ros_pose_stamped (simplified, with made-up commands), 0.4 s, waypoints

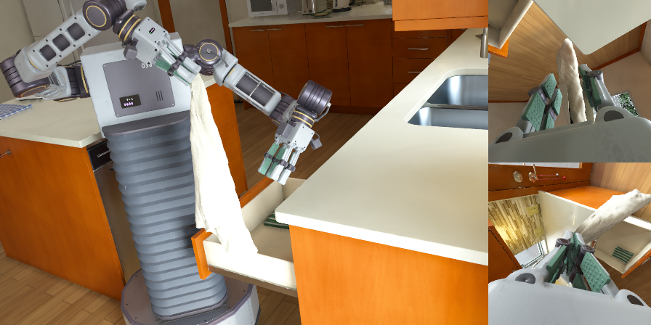R 683 149 1310, 21 67 -71, -71 -40 -58, 2. L 639 323 996, 25 -65 -72, 93 36 0, 43. Camera 1808 94 1546, -91 12 -39, 19 97 -14
right_pose: {position: {x: 0.6825, y: 0.1489, z: 1.3101}, orientation: {x: -0.835, y: 0.398, z: 0.056, w: 0.376}}
right_gripper: {position: 0.0016}
left_pose: {position: {x: 0.6386, y: 0.3227, z: 0.9958}, orientation: {x: 0.522, y: 0.766, z: -0.213, w: 0.309}}
left_gripper: {position: 0.0432}

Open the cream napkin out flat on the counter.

right_pose: {position: {x: 0.6826, y: 0.1489, z: 1.3102}, orientation: {x: -0.834, y: 0.399, z: 0.056, w: 0.376}}
right_gripper: {position: 0.0000}
left_pose: {position: {x: 0.7378, y: 0.2724, z: 0.9840}, orientation: {x: 0.660, y: 0.657, z: -0.259, w: 0.255}}
